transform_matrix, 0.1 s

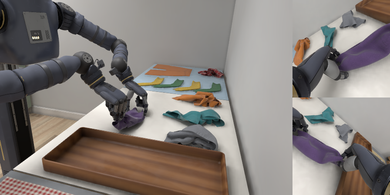R 497 -101 68, 1 5 -100, 100 7 1, 0, tips 16 41 123, 16 56 125, 7 45 63, -10 43 56, -22 42 51. L 506 90 15, 0 -21 -98, -100 0 0, 41, tips 15 -9 124, 15 -86 125, 6 -44 74, -10 -40 66, -22 -40 59. Base. Camera 781 -744 401, -25 91 -34, 96 28 4
right matrix: -0.071 0.997 0.010 0.497 0.996 0.070 0.055 -0.101 0.054 0.013 -0.998 0.068; gripper: 0.000; thumb: 0.016 0.041 0.123; index: 0.016 0.056 0.125; middle: 0.007 0.045 0.063; ring: -0.010 0.043 0.056; little: -0.022 0.042 0.051
left matrix: 0.003 -1.000 -0.002 0.506 -0.979 -0.003 -0.206 0.090 0.206 0.002 -0.979 0.015; gripper: 0.041; thumb: 0.015 -0.009 0.124; index: 0.015 -0.086 0.125; middle: 0.006 -0.044 0.074; ring: -0.010 -0.040 0.066; little: -0.022 -0.040 0.059
base: 0.000 0.000 0.000

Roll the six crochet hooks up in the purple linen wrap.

right matrix: -0.071 0.997 0.010 0.498 0.996 0.070 0.055 -0.101 0.054 0.013 -0.998 0.068; thumb: 0.016 0.051 0.119; index: 0.018 0.045 0.120; ring: -0.010 0.042 0.056; little: -0.022 0.041 0.051
left matrix: 0.002 -1.000 0.000 0.506 -0.978 -0.002 -0.207 0.089 0.207 0.000 -0.978 0.014; gripper: 0.023; thumb: 0.016 -0.023 0.123; index: 0.016 -0.075 0.125; middle: 0.006 -0.044 0.071; ring: -0.010 -0.040 0.064; little: -0.021 -0.040 0.057
